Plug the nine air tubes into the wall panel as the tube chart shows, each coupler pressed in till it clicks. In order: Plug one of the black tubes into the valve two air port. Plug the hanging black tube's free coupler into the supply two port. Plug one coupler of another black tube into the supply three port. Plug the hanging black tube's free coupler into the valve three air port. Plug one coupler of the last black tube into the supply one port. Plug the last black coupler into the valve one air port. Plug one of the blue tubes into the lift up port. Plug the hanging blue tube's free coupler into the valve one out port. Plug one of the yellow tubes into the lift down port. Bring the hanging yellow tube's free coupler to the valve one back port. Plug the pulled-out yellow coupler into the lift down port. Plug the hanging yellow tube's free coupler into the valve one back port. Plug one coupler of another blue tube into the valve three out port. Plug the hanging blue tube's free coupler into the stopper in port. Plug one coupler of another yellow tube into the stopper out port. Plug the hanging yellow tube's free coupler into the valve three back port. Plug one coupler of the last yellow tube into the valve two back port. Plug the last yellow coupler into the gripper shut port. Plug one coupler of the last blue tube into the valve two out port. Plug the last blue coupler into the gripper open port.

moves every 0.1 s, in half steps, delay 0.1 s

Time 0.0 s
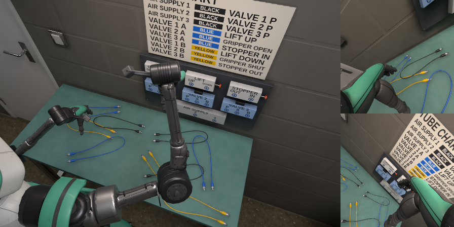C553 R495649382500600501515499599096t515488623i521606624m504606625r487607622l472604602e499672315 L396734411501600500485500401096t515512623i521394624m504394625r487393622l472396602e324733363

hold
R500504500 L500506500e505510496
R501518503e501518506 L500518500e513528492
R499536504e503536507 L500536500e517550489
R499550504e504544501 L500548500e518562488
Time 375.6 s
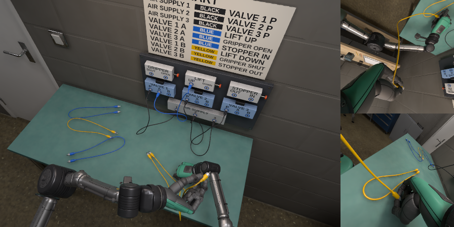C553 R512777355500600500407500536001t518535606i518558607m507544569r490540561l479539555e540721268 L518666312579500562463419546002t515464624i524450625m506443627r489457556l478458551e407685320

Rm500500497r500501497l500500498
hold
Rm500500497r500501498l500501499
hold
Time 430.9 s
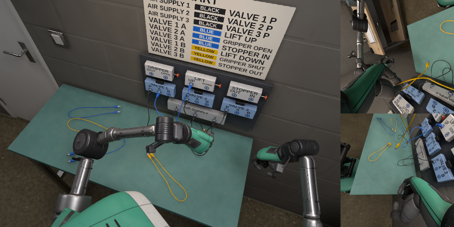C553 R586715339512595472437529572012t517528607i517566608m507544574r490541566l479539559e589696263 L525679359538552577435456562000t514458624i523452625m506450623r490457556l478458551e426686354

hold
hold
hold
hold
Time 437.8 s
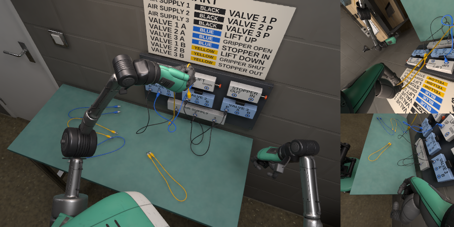C553 R586715339512595472437529572012t517528607i517566608m507544574r490541566l479539559e589696263 L509628386552518584432449553000t514458624i523452625m506450623r490457556l478458551e421670347

L458526532501502498500
L460526531
L465526535503502499500
L474526540
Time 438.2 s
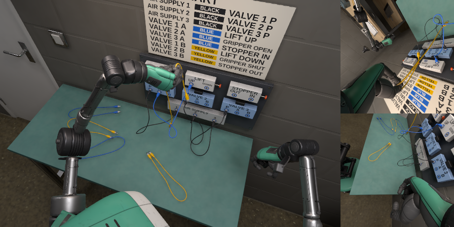C553 R585715339512595472437529572012t517528607i517566608m507544574r490541566l479539559e589696263 L500633393553516583432450553000t514458624i523452625m506450623r490457556l478458551e414677351

L484526547
L493526551501500498500
L498526551
L497526553503502499500
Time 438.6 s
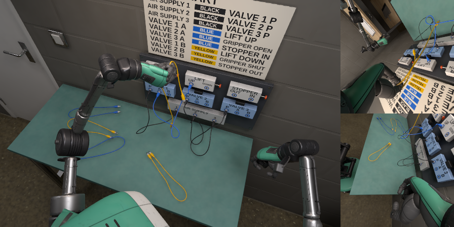C553 R585715339512595472438529572012t517528607i517566608m507544574r490541566l479539559e589696263 L497638402554514583432449553000t514458624i523452625m506450623r490457556l478458551e411682354

L498526551503502499500
L499528549
L501532546503502499500e499514504
L504538541
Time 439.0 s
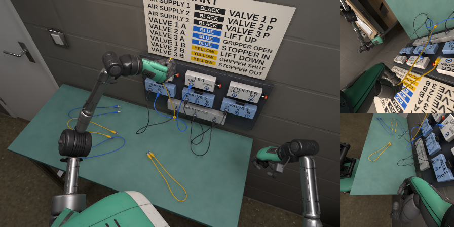C553 R585715339512595472437529572012t517528607i517566608m507544574r490541566l479539559e589696263 L496644414555513582432449553000t514458624i523452625m506450623r490457556l478458551e412685355

L507542533502500497500
L512546525502500497500
L510538518
L507526512502502501500
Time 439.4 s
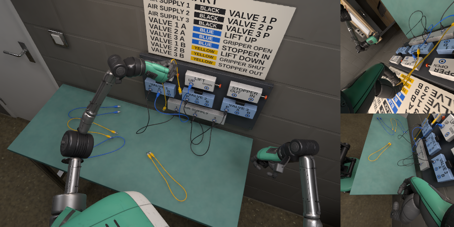C553 R585715339512595472437529572012t517528607i517566608m507544574r490541566l479539559e589696262 L498653421556511582432449553000t514458624i523452625m506450623r490457556l478458551e412690356

L506514506
L503506502
hold
hold
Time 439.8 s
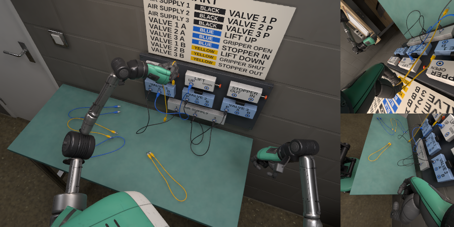C553 R586715339512595472437529572012t517528607i517566608m507544574r490541566l479539559e589695262 L499657423557511582433449553000t514458624i523452625m506450623r490457556l478458551e412693357

hold
hold
hold
hold
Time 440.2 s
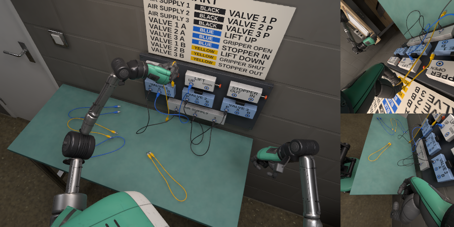C553 R586715339512595472437529572012t517528607i517566608m507544574r490541566l479539559e589695262 L499657423557511582433449553000t514458624i523452625m506450623r490457556l478458551e412693357

hold
hold
L500500500501500498500
hold
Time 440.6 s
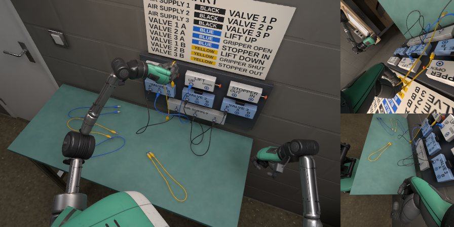C553 R586715339512595472437529572012t517528607i517566608m507544574r490541566l479539559e589695262 L499657423557511582433449553000t514458624i523452625m506450623r490457556l478458551e412693357

hold
hold
hold
hold
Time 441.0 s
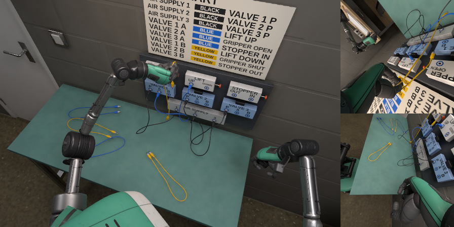C553 R585715339512595472437529572012t517528607i517566608m507544574r490541566l479539559e589695262 L500657423557510582432449553000t514458624i523452625m506450623r490457556l478458551e412693357

hold
hold
hold
L499498497
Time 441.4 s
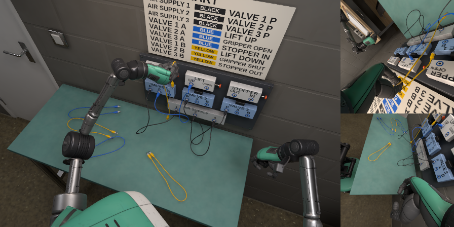C553 R585715339512595472437529572012t517528607i517566608m507544574r490541566l479539559e589695262 L499657423557510582432449553000t514458624i523452625m506450623r490457556l478458551e412693357

hold
hold
hold
hold
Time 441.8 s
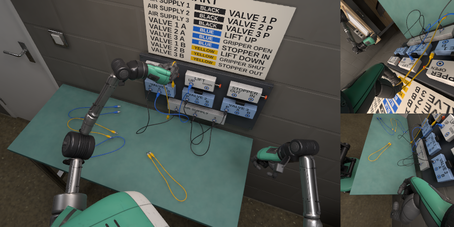C553 R586715339512595472437529572012t517528607i517566608m507544574r490541566l479539559e589695262 L499657423557510582433449553000t514458624i523452625m506450623r490457556l478458551e412693357

hold
hold
hold
hold
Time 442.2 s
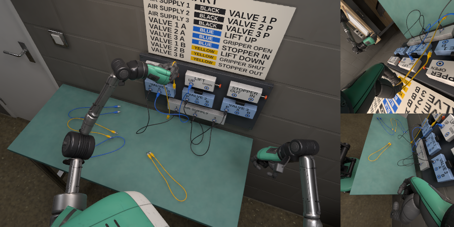C553 R586715339512595472437529572012t517528607i517566608m507544574r490541566l479539559e589695262 L499657423557510582433449553000t514458624i523452625m506450623r490457556l478458551e412693357

hold
hold
hold
hold
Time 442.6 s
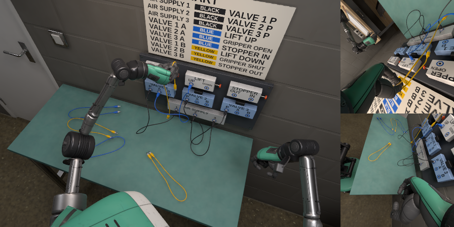C553 R586715339512595472437529572012t517528607i517566608m507544574r490541566l479539559e589695262 L499657423557510582433449553000t514458624i523452625m506450623r490457556l478458551e412693357

hold
hold
hold
hold
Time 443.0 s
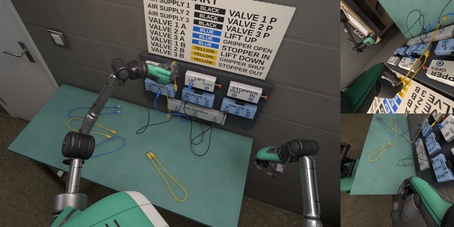C553 R586715339512595472437529572012t517528607i517566608m507544574r490541566l479539559e589695262 L499657423557510582433449553000t514458624i523452625m506450623r490457556l478458551e412693357

hold
hold
hold
L500482500503500499500
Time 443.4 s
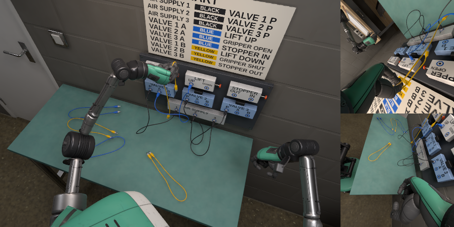C553 R586715339512595472437529572012t517528607i517566608m507544574r490541566l479539559e589695262 L499657423557510582433449553000t514458624i523452625m506450623r490457556l478458551e412693357

L500466500505498496500
L499452497509498494500
L498444499512498493500
L498442499512496493500
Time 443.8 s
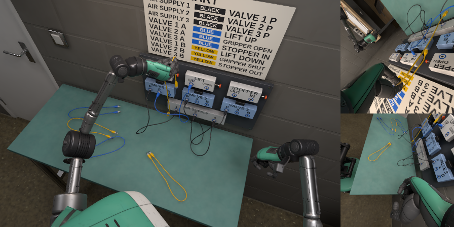C553 R586715339512595472437529572012t517528607i517566608m507544574r490541566l479539559e589695262 L499650423556504582430449550000t514458624i523452625m506450623r490457556l478458551e413691356

L499442497512496493500
L499442494512498493500
L497442491512498493500
L496444488512496493500
